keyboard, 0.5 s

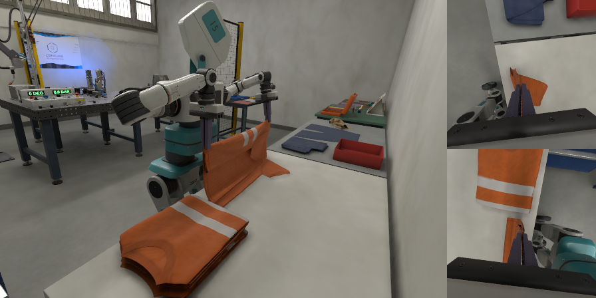R -53 300 866, 3 100 -2, -84 3 55, 4. L 289 301 1396, 17 98 -12, 82 -21 -54, 4. Base. Camera 1349, 2 34 94, 100 -5 0

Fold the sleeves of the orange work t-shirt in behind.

R> d25 f29 s17 i1 z2 L> d25 f29 s17 i2 j2 x4
